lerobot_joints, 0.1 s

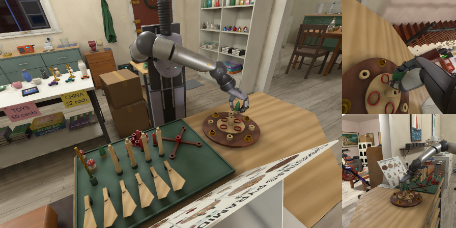R joints 109 1 62 85 -88 -32 35, 484 202 92, -1 0 -100, 58 81 0, 18, tips 13 22 104, 18 52 105, 3 53 105, -10 46 102. Torso joints 746. Base. Camera 1015 -211 485, -82 17 -54, 25 97 -7
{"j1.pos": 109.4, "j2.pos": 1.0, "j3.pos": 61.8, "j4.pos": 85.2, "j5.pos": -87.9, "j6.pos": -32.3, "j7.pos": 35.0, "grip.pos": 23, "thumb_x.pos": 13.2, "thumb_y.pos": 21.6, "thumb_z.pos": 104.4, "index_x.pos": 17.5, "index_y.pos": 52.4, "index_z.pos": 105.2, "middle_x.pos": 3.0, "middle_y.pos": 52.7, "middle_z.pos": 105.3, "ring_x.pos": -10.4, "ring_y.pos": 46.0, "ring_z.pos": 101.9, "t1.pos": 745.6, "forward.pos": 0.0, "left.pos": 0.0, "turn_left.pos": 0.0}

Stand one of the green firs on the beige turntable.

{"j1.pos": 106.9, "j2.pos": -2.1, "j3.pos": 58.8, "j4.pos": 81.9, "j5.pos": -91.3, "j6.pos": -29.5, "j7.pos": 38.7, "grip.pos": 4, "thumb_x.pos": 13.0, "thumb_y.pos": 28.4, "thumb_z.pos": 103.1, "index_x.pos": 17.2, "index_y.pos": 47.7, "index_z.pos": 103.7, "middle_x.pos": 3.2, "middle_y.pos": 50.6, "middle_z.pos": 104.4, "ring_x.pos": -10.4, "ring_y.pos": 46.7, "ring_z.pos": 101.9, "t1.pos": 745.6, "forward.pos": 0.0, "left.pos": 0.2, "turn_left.pos": 0.0}
